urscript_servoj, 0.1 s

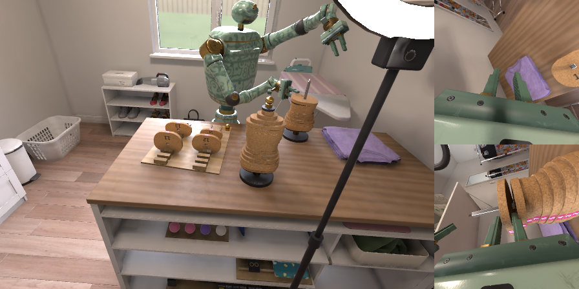R joints 44 0 -69 97 -18 -112 18, 542 1 1033, 97 -26 0, 0 1 -100, 22. L joints 124 8 -97 52 115 -73 148, 697 19 1286, 66 -27 -70, -71 7 -70, 29. Torso joints 331. Base. Camera 1149 -1145 1443, -62 57 -53, 66 75 5
servoj([0.7640, 0.0030, -1.1971, 1.6957, -0.3150, -1.9505, 0.3216]) # right
rq_move(204) # right
servoj([2.1716, 0.1328, -1.6952, 0.9071, 2.0076, -1.2691, 2.5757]) # left
rq_move(188) # left
set_torso([0.331])
set_base([0.000, 0.000, 0.0000])

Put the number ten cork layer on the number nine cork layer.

servoj([0.7533, -0.0015, -1.1980, 1.7061, -0.3213, -1.9642, 0.3197]) # right
set_base([0.000, 0.000, -0.0001])
